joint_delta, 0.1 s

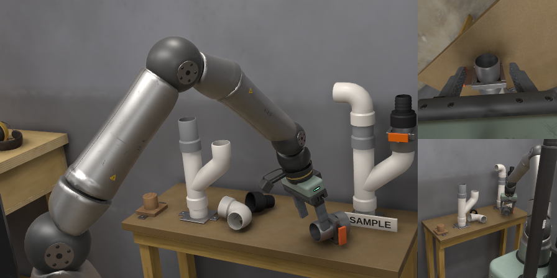R joints 44 37 20 100 -24 33 -156, 551 -291 829, 21 -14 -97, 56 83 1, 74. Torso joints 431. Base. Camera -580 -723 1431, 81 50 -30, 49 -86 -11

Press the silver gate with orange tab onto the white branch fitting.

R493528491490487482503500 B500500500
